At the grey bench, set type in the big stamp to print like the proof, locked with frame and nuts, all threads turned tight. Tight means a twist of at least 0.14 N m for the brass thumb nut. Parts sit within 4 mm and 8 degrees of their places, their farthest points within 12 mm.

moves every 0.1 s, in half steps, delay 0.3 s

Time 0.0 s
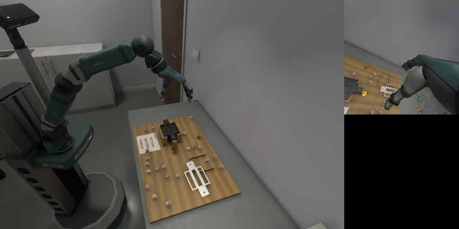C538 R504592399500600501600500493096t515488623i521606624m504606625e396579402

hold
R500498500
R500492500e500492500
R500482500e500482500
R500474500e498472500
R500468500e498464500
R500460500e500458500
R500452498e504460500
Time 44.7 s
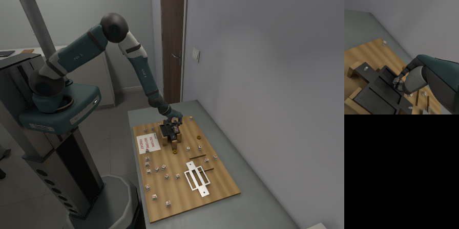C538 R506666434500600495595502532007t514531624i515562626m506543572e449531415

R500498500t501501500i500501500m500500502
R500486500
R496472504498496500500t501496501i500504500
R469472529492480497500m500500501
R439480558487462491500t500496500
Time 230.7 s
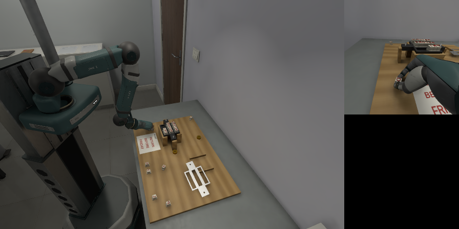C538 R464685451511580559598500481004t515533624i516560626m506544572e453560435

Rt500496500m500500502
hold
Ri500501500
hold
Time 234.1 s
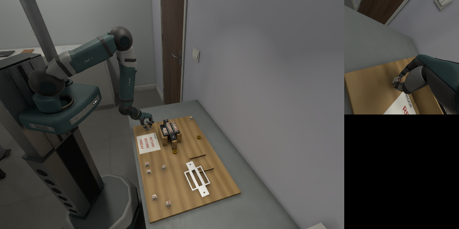C538 R463684453510599497579494561006t515532624i516561625m506544572e446546439

Ri500497500m500500501
R500498500498496498500m500499500
R500500498498498500500m500500499
R504494496t500503499m500500498
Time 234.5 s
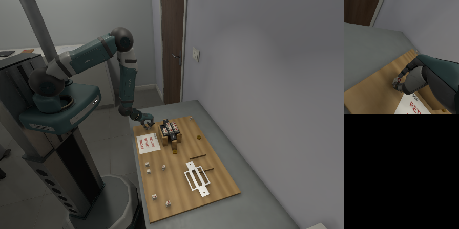C538 R463684453506600505586493551006t515532624i516562626m506544573e447546439

R519458486500506500500
R538418474500512500500
R551400463502516500500
R556406459502518502500
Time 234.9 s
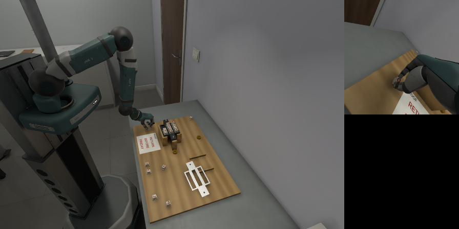C538 R464680452506600504586493551006t515532624i516561626m506544572e446542436

R568432451500522502500
R575458445500522502500
R573486445500520500500
R562504454500516500500
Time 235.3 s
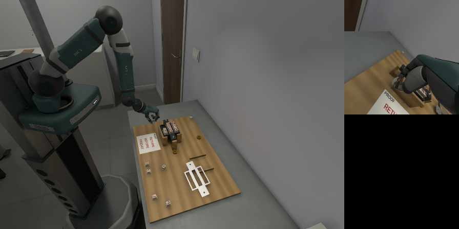C538 R476662444506600504592493538005t515532624i515561626m506544571e440524424

R538514472500510500500
R513514489
R502508496
R500502498500500498500
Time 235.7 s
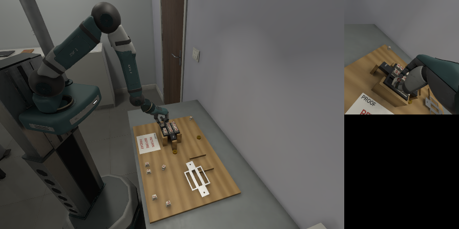C538 R488661435506600504596494528005t515532624i515561626m506544571e442523417

R500500498
hold
R500500498
R501504492502502496500
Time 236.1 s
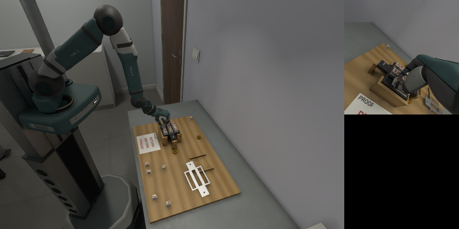C538 R489662435506600504596493527005t515532624i515561626m506544571e444525417

R503508488501502492500
R501512490501502492500
R500514496
R500510498
hold
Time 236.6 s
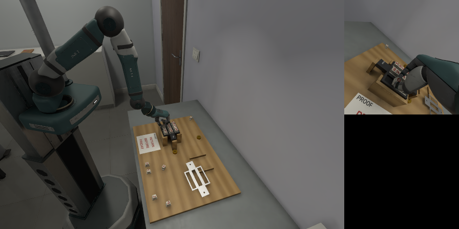C538 R489663433510599504596489526005t515532624i515561626m506544571e446527416

R500500500
hold
hold
R500500500
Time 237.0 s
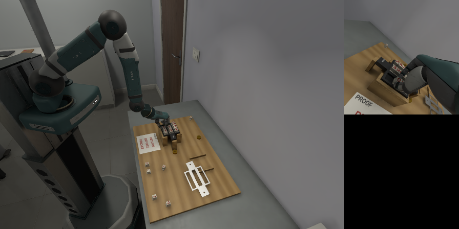C538 R489665433511599504596488526005t515532624i515561626m506544571e447529416

Rt500502500
Rt500501500i500499500
Rt500499500i500501500
Rt500498500i500503500
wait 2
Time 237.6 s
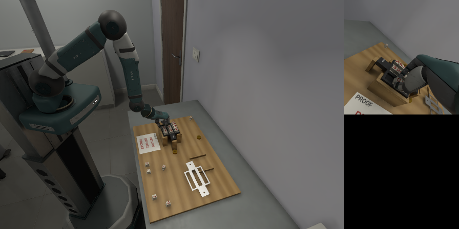C538 R489665433511599504596488526006t515532625i515561626m506544571e447529416

Rm500500501
Rm500500502
hold
Rm500500502
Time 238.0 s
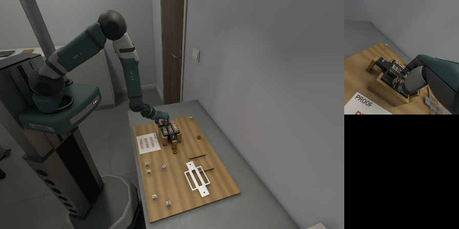C538 R489665433511599504596488526009t515530625i516564626m506544572e447529416

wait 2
R500486500
R501472490500504502500t500496500i499503500
R499470448504518504500
R499480402509534507500
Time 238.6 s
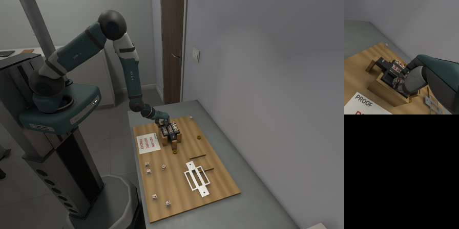C538 R489664433511599504596488526009t515530625i516564626m506544574e446528416

R501508381511542509500
R501534377511544507500
R501548377511544507500
R500552377511544505500
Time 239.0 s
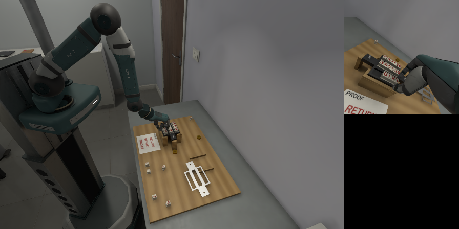C538 R489661416508599508600492505014t515526625i515567626m506544574e446524406

R499552380511542505500
R497550388508540503500
R497544404508534503500
R499534422506526501500
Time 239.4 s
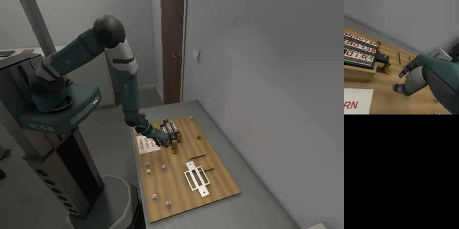C538 R489671393507599514596497473014t515526625i515567626m506544574e452532390

R501526450502516500500
R504520476
R503512490500502500500
hold
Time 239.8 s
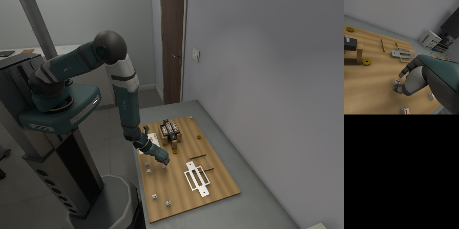C538 R489679377509598517589500454014t515526625i515567626m506544574e454539379

hold
hold
R502506502
R504514502
